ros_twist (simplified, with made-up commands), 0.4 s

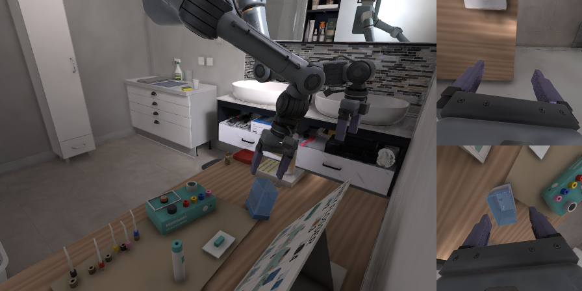R 443 -71 952, -14 -20 -97, -55 -80 24, 75. L 518 266 1013, 0 0 -100, 0 100 0, 94. Base. Camera 823 -595 1320, -69 60 -41, 65 76 0

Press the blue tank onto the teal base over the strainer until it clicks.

right_twist: {linear: {x: 0.015, y: 0.028, z: -0.036}, angular: {x: -0.05, y: 0.03, z: 0.17}}
right_gripper: {position: 0.075}
left_twist: {linear: {x: 0.000, y: 0.000, z: 0.000}, angular: {x: 0.00, y: 0.00, z: 0.00}}
left_gripper: {position: 0.094}
cmd_vel: {linear: {x: 0.000, y: 0.000}, angular: {z: 0.000}}
